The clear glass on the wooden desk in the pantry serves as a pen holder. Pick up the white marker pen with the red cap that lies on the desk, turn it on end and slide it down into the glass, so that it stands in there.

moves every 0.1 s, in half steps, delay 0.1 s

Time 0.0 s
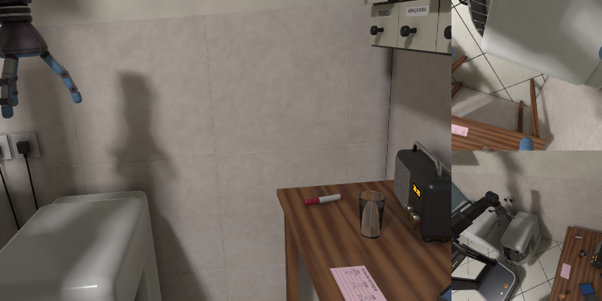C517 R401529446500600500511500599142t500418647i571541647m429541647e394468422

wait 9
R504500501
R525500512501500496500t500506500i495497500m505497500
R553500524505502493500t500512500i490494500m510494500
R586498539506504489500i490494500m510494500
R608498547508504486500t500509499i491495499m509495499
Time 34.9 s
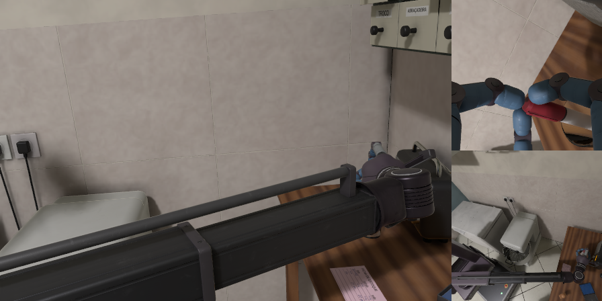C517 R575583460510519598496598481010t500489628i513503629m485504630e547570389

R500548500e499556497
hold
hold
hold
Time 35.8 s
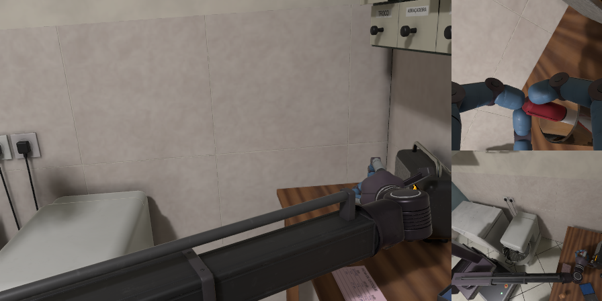C517 R575590460510517598496598483010t500489628i513503629m485504630e547580389

Rt500492504i504505503m497505502
Rt500493504i504506504m496505503
Ri503506502m497506502
R499498497t500497501i502505501
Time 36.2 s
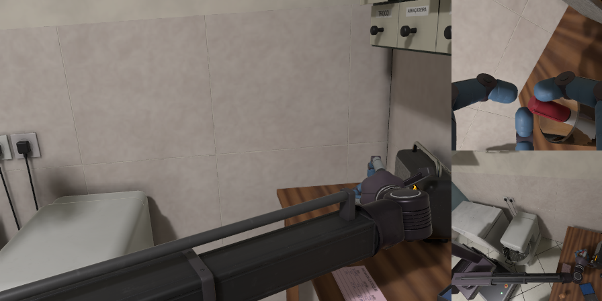C517 R575590460510517598496598483021t500481632i517508632m483508632e547580389

R499484487508500501500t500492500i506505500m494505500
R495466473517498500500t500487501i510506500m490506500
R495444457528498500500t500486505i514508507m486508507
R493428444535498498500t500484513i515509513m485509513
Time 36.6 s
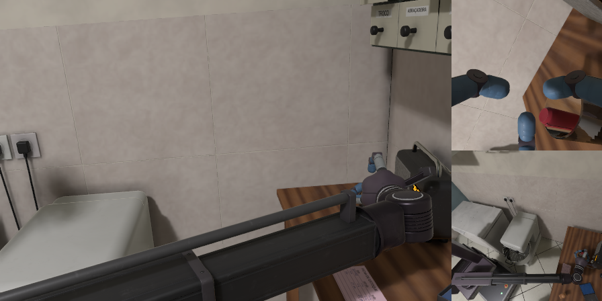C517 R575588459510514599496599486035t500474633i522513633m478513633e546580387

R494418436540500496500
R494416431540502496500
R495426438536502494500t500496503
R497440445529502496500t500499500
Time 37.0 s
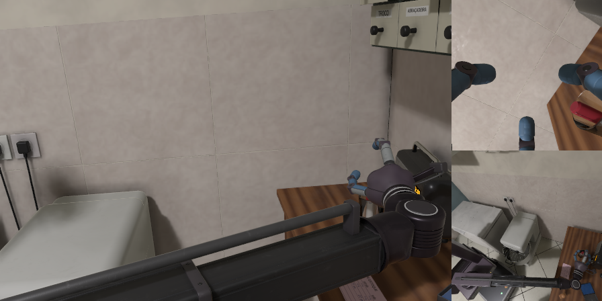C517 R574576449509494599498600506069t500458645i537522645m463522645e545580378

R498462465
R498478482511500500500t500500499
R500492496504500500500
hold
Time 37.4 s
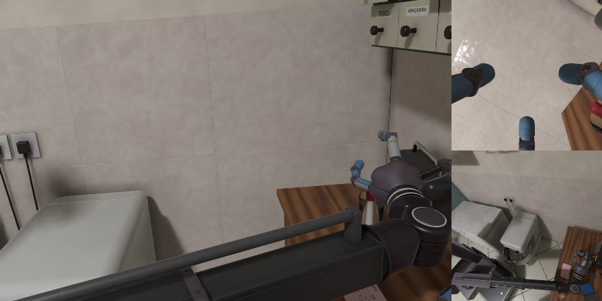C517 R573568442510481598499598519070t500457645i537522646m463522645e544580373

hold
hold
hold
hold
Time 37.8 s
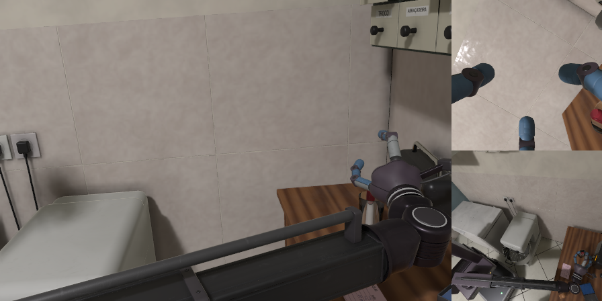C517 R573568442510481598500598519070t500457645i537522646m463522645e544580373

hold
hold
hold
hold
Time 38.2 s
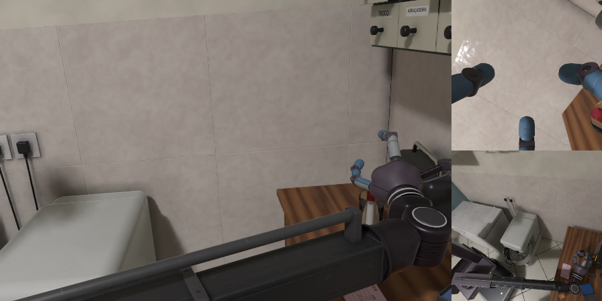C517 R573568442510481598500598519070t500457645i537522646m463522645e544580373

hold
hold
hold
hold
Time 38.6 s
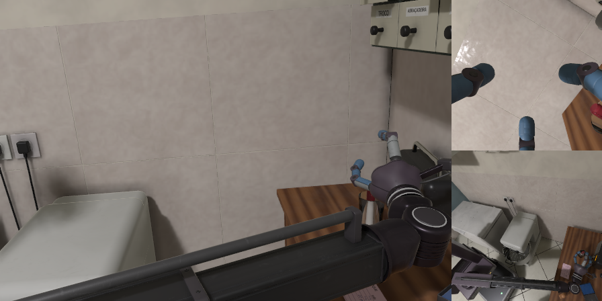C517 R573568442510481598500598519070t500457645i537522646m463522645e544580373

hold
hold
hold
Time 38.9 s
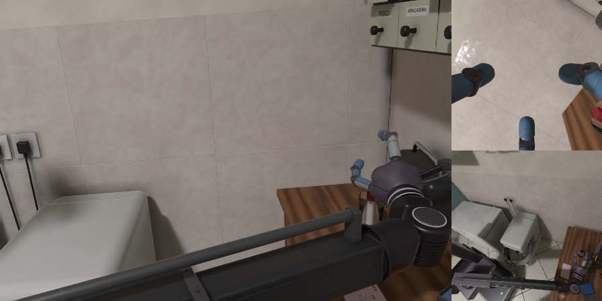C517 R573568442510481598500598519070t500457645i537522646m463522645e544580373

hold
hold
hold
hold
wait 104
done
